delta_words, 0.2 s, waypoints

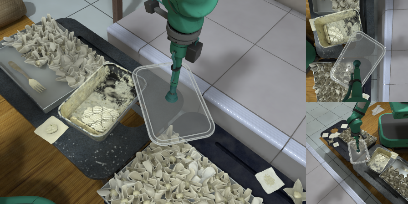R 85 606 475, 0 100 0, 57 0 82, 0. Camera 985, 5 80 60, 100 -6 0

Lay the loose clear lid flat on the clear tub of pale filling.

R left 34 up 1 away 9 cw 9
